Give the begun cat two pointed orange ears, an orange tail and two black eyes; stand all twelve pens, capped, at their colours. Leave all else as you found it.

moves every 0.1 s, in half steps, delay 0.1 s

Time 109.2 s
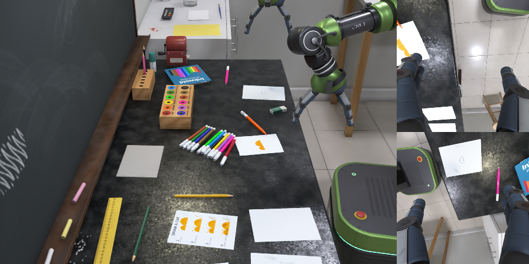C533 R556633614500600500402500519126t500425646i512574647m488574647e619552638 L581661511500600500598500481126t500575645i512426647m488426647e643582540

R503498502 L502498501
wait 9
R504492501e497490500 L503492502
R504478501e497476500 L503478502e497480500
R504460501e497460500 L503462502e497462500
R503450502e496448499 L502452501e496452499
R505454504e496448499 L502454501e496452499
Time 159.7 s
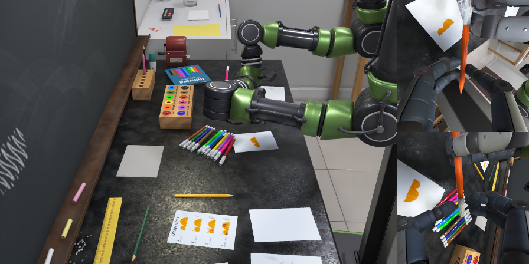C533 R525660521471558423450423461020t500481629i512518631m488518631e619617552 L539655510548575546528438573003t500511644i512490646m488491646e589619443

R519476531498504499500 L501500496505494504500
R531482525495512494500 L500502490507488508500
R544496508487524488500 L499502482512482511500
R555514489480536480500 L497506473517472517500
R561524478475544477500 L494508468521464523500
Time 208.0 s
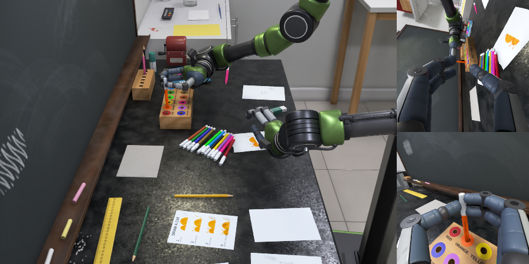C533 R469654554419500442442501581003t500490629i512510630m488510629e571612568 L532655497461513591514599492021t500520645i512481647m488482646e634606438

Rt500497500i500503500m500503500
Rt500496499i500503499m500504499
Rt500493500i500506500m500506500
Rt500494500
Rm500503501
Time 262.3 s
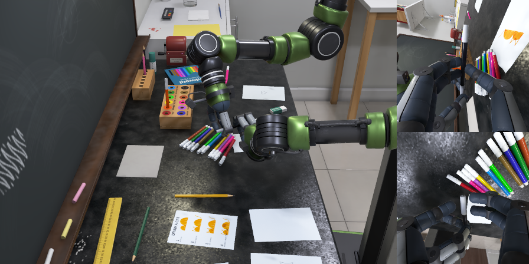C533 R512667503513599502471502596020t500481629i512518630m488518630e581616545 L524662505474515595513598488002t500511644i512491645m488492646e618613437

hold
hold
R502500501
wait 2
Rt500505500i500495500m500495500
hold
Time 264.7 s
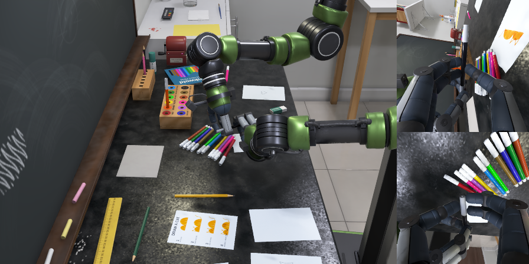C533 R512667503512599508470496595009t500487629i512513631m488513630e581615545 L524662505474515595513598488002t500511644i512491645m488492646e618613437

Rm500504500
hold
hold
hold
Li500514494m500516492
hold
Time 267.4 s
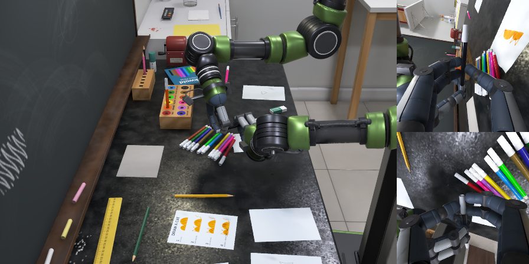C533 R512666503520596480475525594006t500488630i512511631m488511631e581616548 L524662505474515595513598488002t500511644i512491645m488492646e618613437

Rt500502499i500499499m500499499
Rt500504497i500498498m500497498
Rt500506495i500498497m500496498
Rt500505496
Rt500505497i500496498m500496498
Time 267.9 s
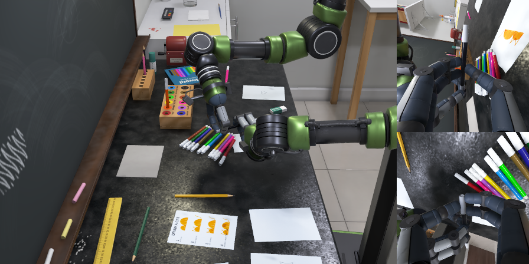C533 R512666503520596480475525594004t500489629i512510630m488511631e581616548 L524662505474515595513598488002t500511644i512491645m488492646e618613437

Rt500504498
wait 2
Rt500508496i500494497m500493497
Rt500512492i500490494m500489494
Rt500513491i500489494m500488494 Lt500481490
hold
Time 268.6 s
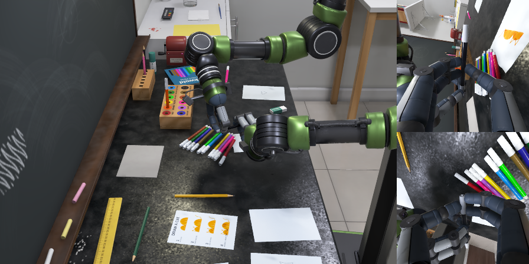C533 R512666503520596480475525594002t500490628i512510630m488510630e581616548 L524662505474515595513598488002t500511644i512491645m488492646e618613437

Rt500512493
R503500500t500510494
Ri500490494m500489493 L502498501
Rt500507496i500492495m500492495
Rt500502499i500497499m500497499
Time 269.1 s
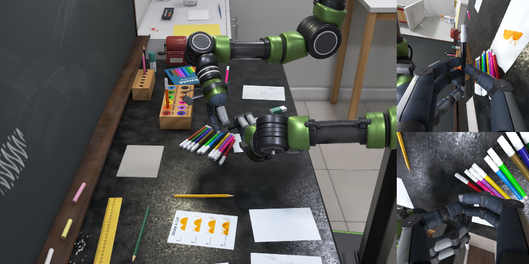C533 R512666503520596480475525594000t500492626i512509630m488509630e581616548 L524662505474515595514598488002t500511644i512490645m488492645e618613437

Rt500499500i500501500m500501500
Rt500498500i500502500m500502500
Rt500497500i500504500m500503500
Rt500496500i500505500m500504500
Rt500491501i500507500m500508500
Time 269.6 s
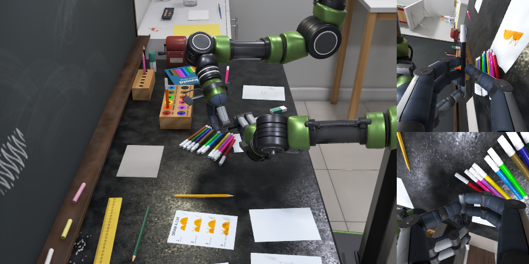C533 R512666502520596480475525594004t500490626i512511630m488511630e581616548 L524662505474515595514598488002t500511644i512490645m488492645e618613437

Rt500489502i500506500
Rt500492502m500504500
Rt500498502
hold
hold
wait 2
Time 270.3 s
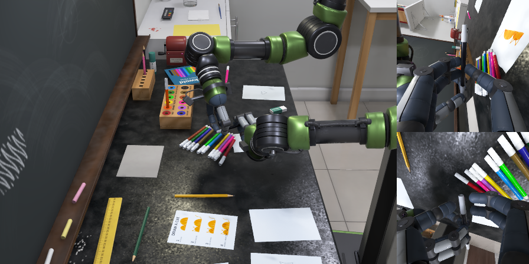C533 R512666502520596480475525594020t500481629i512518630m488518630e581616548 L524662505474515595513598488002t500511644i512490645m488492645e618613437

R500498500496500499500
R500498500490500497500
R502500501482500494500
R503500500477502491500
R503500500475502489500
R501500498474502491500
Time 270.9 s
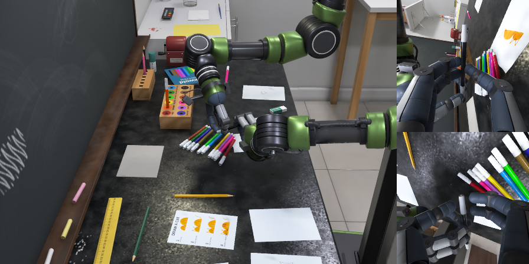C533 R512666502523593471476534591020t500481629i512518630m488518630e580616549 L524662505474515595513598488002t500511644i512490645m488492645e618613437

R502500501478500493500
R503500500480500493500
hold
R501500498492500497500 Li500515493m500515493
hold
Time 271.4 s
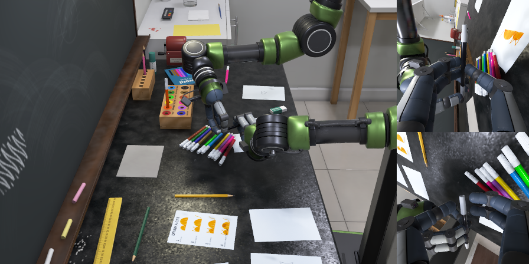C533 R512666502528585456480550584020t500481629i512518630m488518630e578615550 L524662505474515595513598488002t500511644i512490645m488492645e618613437

hold
R502498501
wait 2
Rt500505500i500495500m500495500
hold
Rt500505500
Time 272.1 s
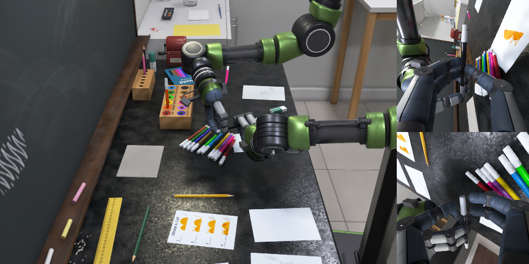C533 R512666502529585455480551584016t500483629i512516630m488516630e577615550 L524662505474515595513598488002t500511644i512490645m488492646e618613437

Rt500505500i500495500m500495500
Rt500505500i500495500m500495500
Rt500505500i500495500
Rt500501500i500500499m500500499
Rt500502498i500499499m500499499
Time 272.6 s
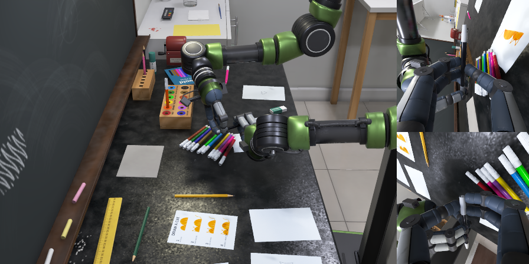C533 R512666502529585455480551584005t500488630i512511631m488511631e577615550 L524662505474515595513598488002t500511644i512490645m488492646e618613437

Rt500504496i500497498m500497498
Rt500505496i500496498
Rm500496498
Rt500504498
Ri500496498
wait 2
Rt500507496i500493497m500494497
Rt500512493i500490495m500490495
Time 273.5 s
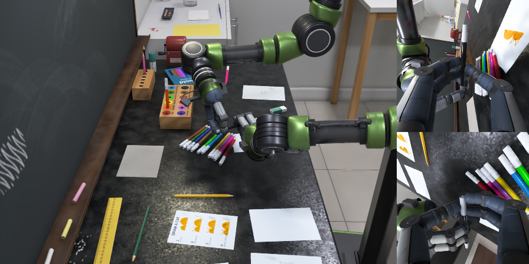C533 R512666502529585455480551584004t500489629i512511630m488511630e577615550 L524662505474515595513598488002t500511644i512490645m488492646e618613437

Rt500513491i500489494m500489494
hold
Rt500512492i500489494m500489494
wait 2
L504500501
L508498503
L512498504
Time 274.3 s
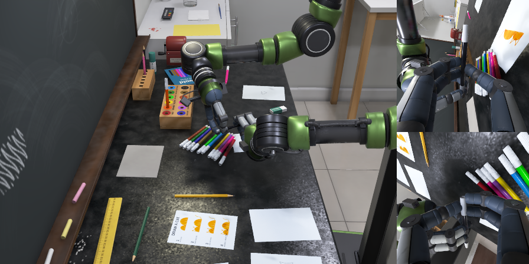C533 R512666502529585455480551584002t500491628i512510630m488510630e577615550 L524662505474515595513598488002t500511644i512490645m488492646e618613437

L515498503
L518498503t500482491i500516492
L519498504
L521498505
L516496505
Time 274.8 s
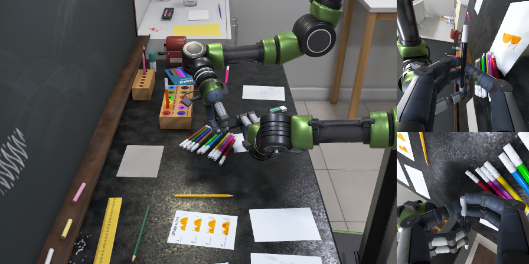C533 R512666502529585455480551584002t500491628i512510630m488510630e578615550 L527662506474515595513598488002t500511644i512491645m488492646e620613436

L518496506
Rt500511494i500488493 L518494506
L515496506
L512496504
L508498503
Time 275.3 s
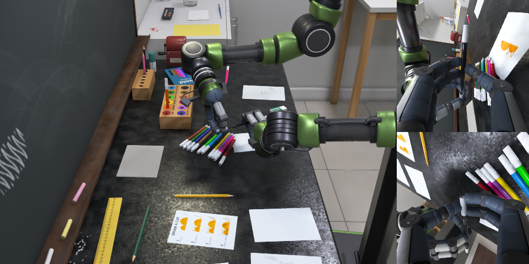C533 R512666502529585455480551584002t500490628i512510630m488510630e577615550 L530661507474515595513598488002t500511644i512491645m488492646e623612434

hold
hold
hold
R491498496 L516496505501500498500
R482498491502502501500 L526496509504496495500
R489490492 L525498511509490487500
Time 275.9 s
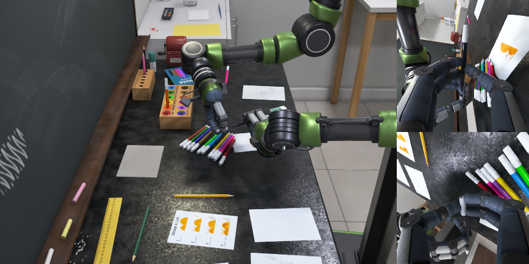C533 R512666502529585455480551584002t500490629i512509630m488510630e577615550 L531661508474515595514598488002t500511644i512491645m488492646e623611433

R504484495502502501500 L514500508515484476500
R508484499 L505502506523476465500
R507490500500502500500 L502504507529472457500
L500506507533470452500
L498506506532470449500
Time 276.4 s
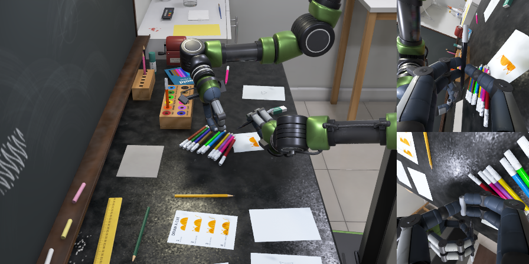C533 R511664500528585456481550584002t500490629i512509630m488510630e577615550 L534661510463509593533594504002t500511644i512491645m488492646e625610430

R502500501 L498504506531470448500
L500504507531472448500
L501506508531474448500
L500504507531474448500
L500504507532476446500
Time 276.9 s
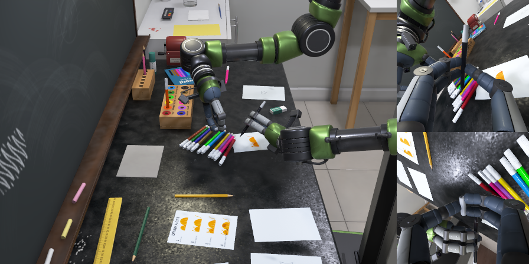C533 R511664501528585455481550584002t500490629i512509630m488510630e577615550 L533662511446506584562570535002t500511644i512491645m488492646e625610429

L498502506530476445500
L497504508531478444500
L497504508531480444500
L498504509531480444500
L500502507530482445500
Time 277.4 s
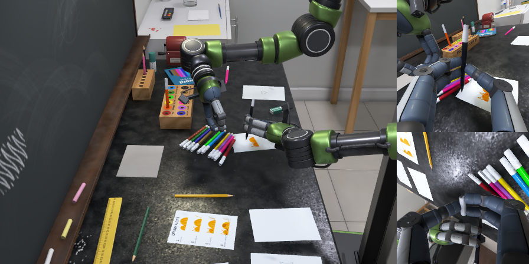C533 R511664501528585455481550584002t500490629i512509630m488510630e577615550 L532663512435513575575528560002t500511644i512491645m488492646e623610426

L498502506530482445500
L497502508530484445500
L497502508530484445500
L498504506527486450500
L498518503521490461500
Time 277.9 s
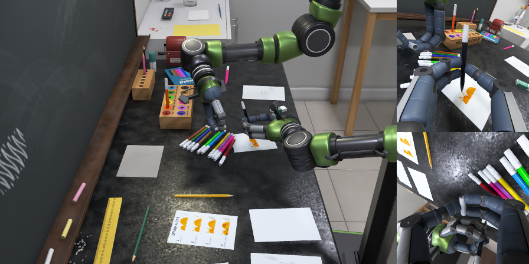C533 R511664501528585455481550584002t500490629i512509630m488510630e577615550 L531664514434525570568481571002t500511644i512491645m488492646e621611424

L499532502515492473500
L500536503508496486500
L502528501
L502516501
L502506501500500500500
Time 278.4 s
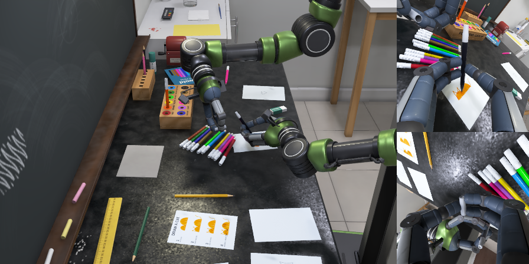C533 R511664501528585455481550584002t500490629i512509630m488510630e577615550 L530670514435531570558461571002t500511644i512491645m488492646e618612425

hold
hold
hold
L503504500
L504510498
L504514498
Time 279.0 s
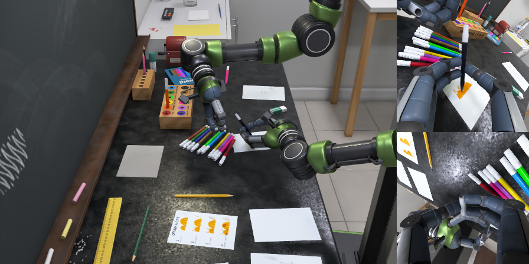C533 R511664501528585455481550584002t500490629i512509630m488510630e577615550 L531672514435531570558460571002t500511644i512491645m488492646e617612426

L504516498
L504514498
L503508500
hold
hold
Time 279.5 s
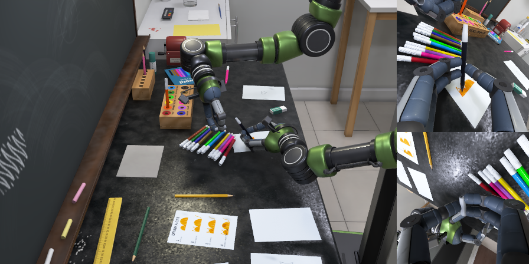C533 R511664501528585455481550584002t500490629i512509630m488510630e577615550 L531674514435531570558460571002t500511644i512491645m488492646e616613426

L503502500
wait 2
L500500500
L498500499
L497500500
L498500503
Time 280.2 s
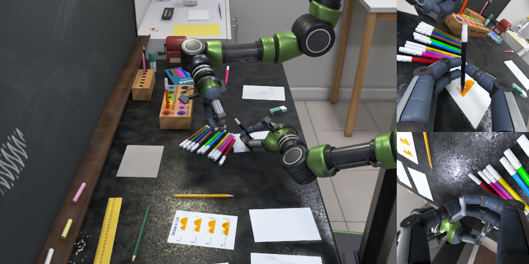C533 R511664501528585455481550584002t500490629i512509630m488510630e577615550 L531674514435531570558460571002t500511644i512491645m488492646e616613427

L502498504
L505498504
hold
L504498501
L503492500
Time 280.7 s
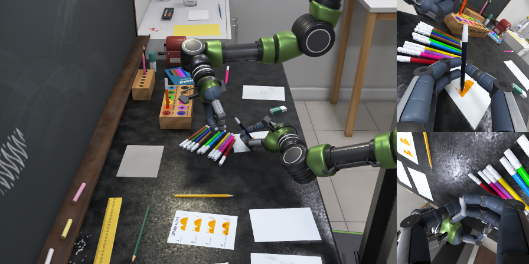C533 R511664500528585455481550584002t500490629i512509630m488510630e577615550 L531674514435531570558460571002t500511644i512491645m488492646e616613426

L502486501
L501486506
L500492510
L500502510
L501510506
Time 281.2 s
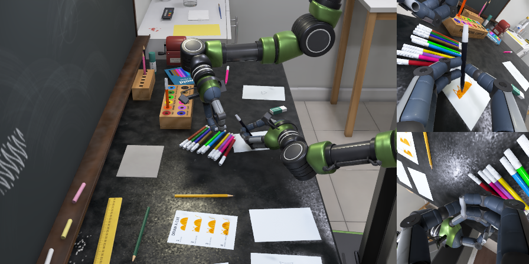C533 R511664501528585455481550584002t500490629i512509630m488510630e577615550 L531672515435531570558460571002t500511644i512491645m488492646e616612425

L502510501
L500508500
L498504499
L496502499
L497500500
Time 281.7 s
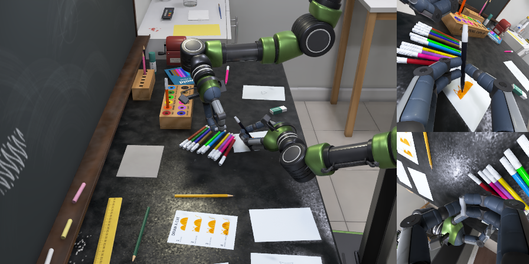C533 R511664501528585455481550584002t500490629i512509630m488510630e577615550 L530674516435531570558460571002t500511644i512491645m488492646e615613426

Rm500489493 L499500504
L504500505
L506500502
hold
L504496501
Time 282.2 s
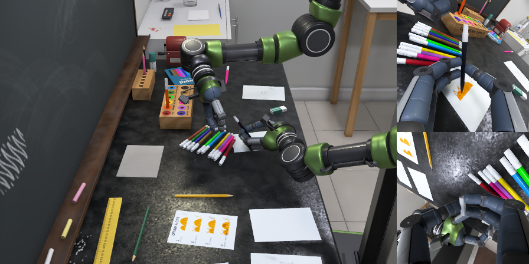C533 R511664500528585455481550584002t500490629i512509630m488510629e577615550 L530674516435531570558460571002t500511644i512491645m488492646e614613426

L504492501
L502486501
hold
L500490500
hold
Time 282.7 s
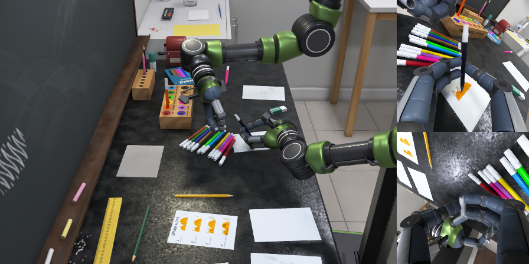C533 R511664501528585455481550584002t500490629i512509630m488510629e577615550 L530673516435531570558460571002t500511644i512491645m488492646e615613425

hold
hold
R503498502506498505500 L503480500499500504500
R505498504514498508500 L503464500496502509500
R510498507523496512500 L506464499489506522500
R511498508529496514500 L508476496481510536500
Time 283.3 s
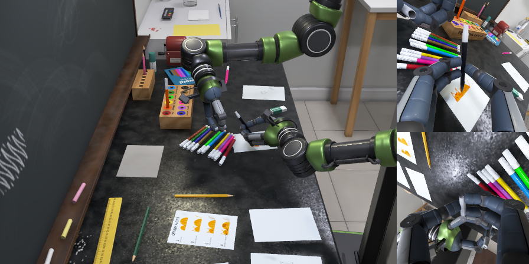C533 R511664501526587459479547586002t500490629i512509630m488510629e578615550 L530669516435530570559462571002t500511644i512491645m488492646e616612424

R512496511531496515500 L509486494473514550500
R510498510529498514500 L510490493469516556500
R508498509525498511500 L510490493466518560500
R506498505517500507500 L510490493467520562500
R505498504509500504500 L510490493467522562500
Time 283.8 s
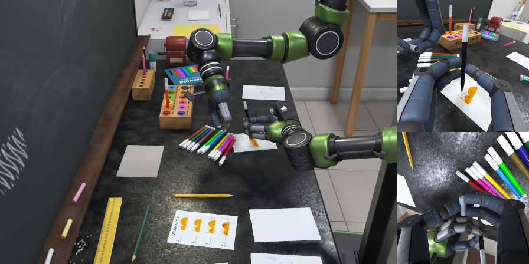C533 R513664503518596479474525593002t500490629i512509630m488510629e583616549 L532666515433520572573500568002t500511644i512491645m488492646e620611424

L510490493465522561500
L510490493465522561500
L510488493465524561500
L509490492466526560500
L509488492465526558500
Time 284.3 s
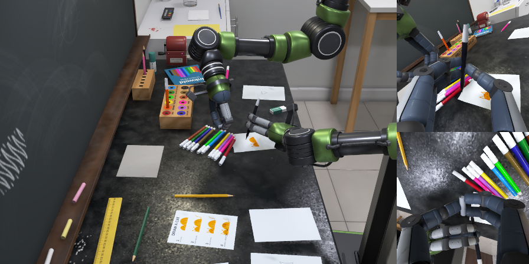C533 R513664504516597483473521594002t500490629i512509630m488510629e584616548 L534663513439509579571551549002t500511644i512491645m488492646e623610425

L508488493465528558500
L508488493466528557500
L508488493466530557500
L509488492464530556500
Rt500512492m500490495 L508490493465532551500
